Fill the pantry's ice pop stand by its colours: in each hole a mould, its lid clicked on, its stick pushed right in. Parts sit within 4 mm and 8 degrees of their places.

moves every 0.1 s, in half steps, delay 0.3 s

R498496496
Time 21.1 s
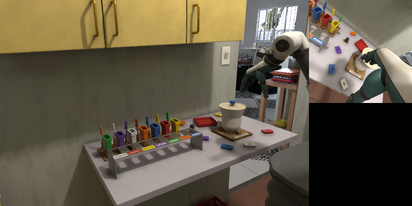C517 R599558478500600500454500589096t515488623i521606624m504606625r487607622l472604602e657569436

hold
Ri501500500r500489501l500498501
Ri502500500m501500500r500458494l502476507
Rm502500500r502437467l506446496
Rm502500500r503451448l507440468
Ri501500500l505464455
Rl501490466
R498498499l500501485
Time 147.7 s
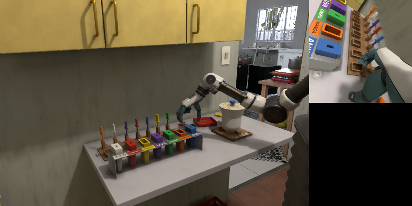C517 R540603521498600500401498490072t514503624i523590625m506590625r490540566l479539559e628579484

R570496588500526500500
R573502593500530500500
R575510594500532500500
R573514593500532500500
R572518592500532500500
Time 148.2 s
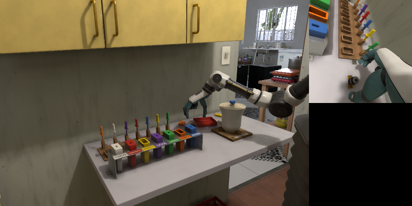C517 R554603539498600501400498507072t514503624i523590625m506590625r490540566l479539559e642575495

R572522592502532501500
R573524593502534501500
R573522593500534500500
R573520593500534500500
R573522593500534500500
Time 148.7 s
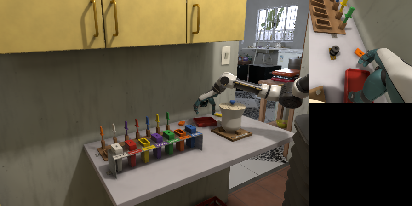C517 R573608564498600501407498536072t514503624i523590625m506590625r490540566l479539559e657568504

R573524590501532498500
R570522590501530498500
R572522589503528500500
R567520585502526501500
R556516568500520500500
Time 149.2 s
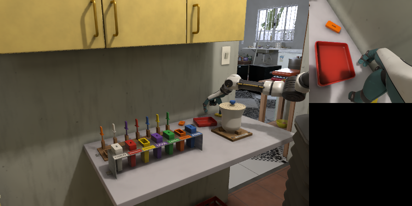C517 R589614584499600500418499557072t514503624i523590625m506590625r490540566l479539559e660562508

R540508549500514500500
R522502524
R508498506
hold
hold
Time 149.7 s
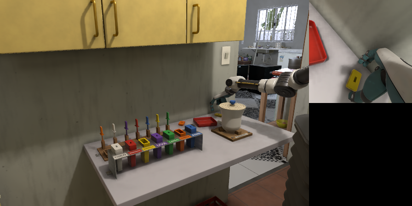C517 R600618600498600500427498569072t514503624i523590625m506590625r490540566l479539559e652558511

hold
hold
hold
R501494493
hold
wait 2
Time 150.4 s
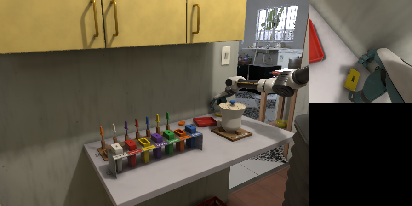C517 R600618600498600501427498569072t514503624i523590625m506590625r490540566l479539559e652558511

R502508494t501507500i500494500m500495500
R504522493
R502530494t500507500i500494500m500495500
R501524496t500506500i500494500m500495500
R501514496i500495500m500495500
R501506493t500505500i500495500m500495500
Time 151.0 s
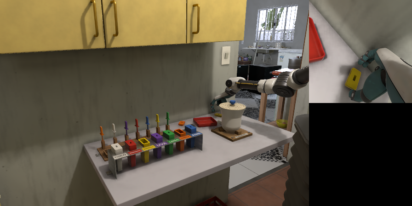C517 R600621600498600501427498569061t515509624i523585625m506586625r490540566l479539559e650559511

Ri500495500m500495500
Rt500499500i501500500m500496500
Rt500506500i500498500m500498500
R502494494t501521497i499491499m500493498r500501498l500500498
R499482492t503534492i498484497m500486496r500500497l501500497
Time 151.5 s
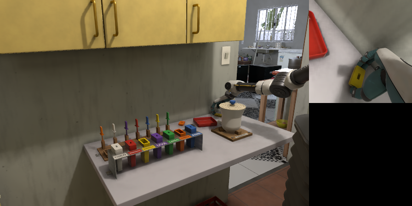C517 R600625600498600501427498569050t515513624i523578625m506579625r490540566l479539559e648559510

R494468485t504537489i498482496m499483495r500500497
R482452469501502498500t504537489i499480496m499481495r500500497l501501497
R470448449501506498500r500500497
R457442430500514500500r500500497l500500498
R452442420500518500500t503537489i498480496r500500497l500500498
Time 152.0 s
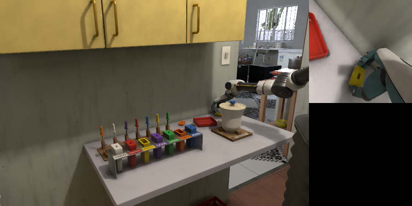C517 R599621598499600501428498569047t515516624i523578625m506578625r490540563l479539556e653560510

R447444414499522502500
R444450411499524502500r500501497l500501498
R441458409499526502500
R438464409500526500500
R438474409500526500500r499501499l500501499
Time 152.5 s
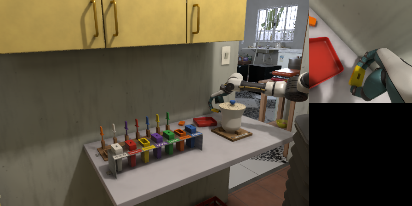C517 R589609582499600502437498577047t515516624i524578625m506578625r490540559l479540553e664565506

R438482406500524500500
R441490409500522500500
R444494411500520500500r500502499
R452496426500516500500
R464498444498512499500
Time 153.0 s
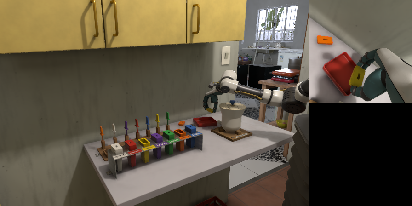C517 R575603560499600502454498589047t515516624i523578625m506578625r490542557l478541551e650578493

R482498469
R493498486
hold
hold
hold
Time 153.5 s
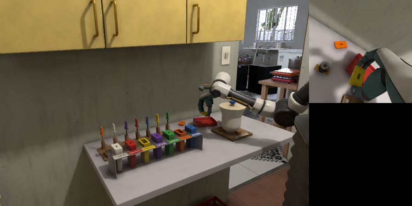C517 R566603547500600502464498593047t515516624i523578625m506578625r490543556l478541551e639584483

hold
hold
hold
R500498500
hold
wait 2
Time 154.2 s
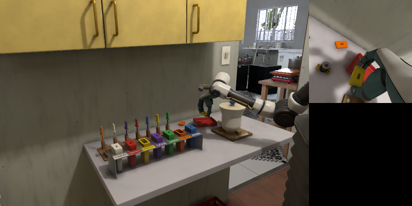C517 R566603547500600501464499593047t515516624i523578625m506578625r490543556l478541551e639583483

hold
B503503507
B510508521
R498496496 B518515539
R491498495501500498500 B525521554
B529526564
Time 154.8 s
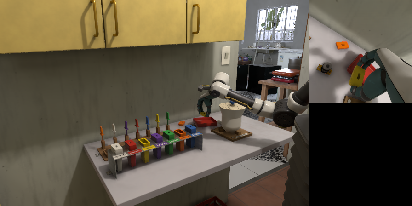C517 R561603545499600501462498592047t515516624i523578625m506578625r490543556l478541551e635583482

B531528569
B531528568
B527524560
B522520549
B514513533
